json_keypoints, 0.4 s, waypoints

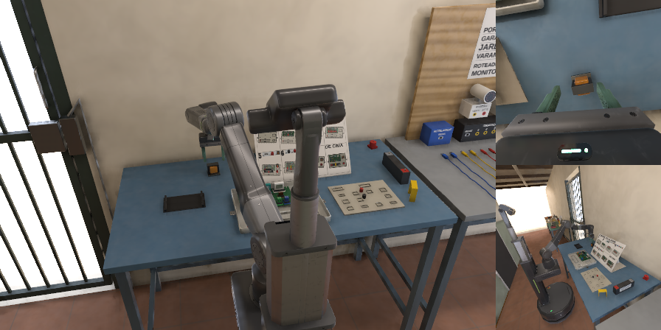R 738 127 914, 0 0 -100, 3 100 0, 70. Base. Camera -721 185 1771, 84 -12 -53, -16 -99 -3
{"arm": {"points": [737.7, 127.0, 1033.7, 736.4, 81.5, 913.8, 739.5, 171.7, 913.6]}, "base": [0.0, 0.0, 0.000]}

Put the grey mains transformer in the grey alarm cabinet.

{"arm": {"points": [758.1, 135.8, 1018.2, 761.9, 90.3, 898.4, 755.1, 180.3, 898.0]}, "base": [0.0, -0.2, 0.000]}
